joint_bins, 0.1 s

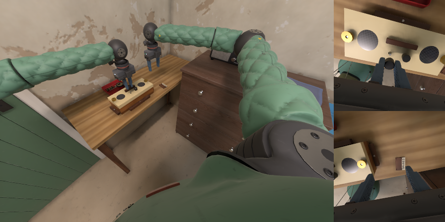R joints 94 51 -92 95 -88 90 22, 834 -320 165, 0 0 -100, 38 -93 0, 70. L joints 91 19 -91 97 90 -89 -79, 740 -105 138, 0 0 -100, 38 -93 0, 21. Torso joints 602. Base. Head -28 49. Camera 133 -41 557, 57 -31 -76, -48 -88 0

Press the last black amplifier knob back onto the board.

128 128 128 128 128 128 128 162 128 128 128 128 128 128 128 0 128 128 128 128 128 128
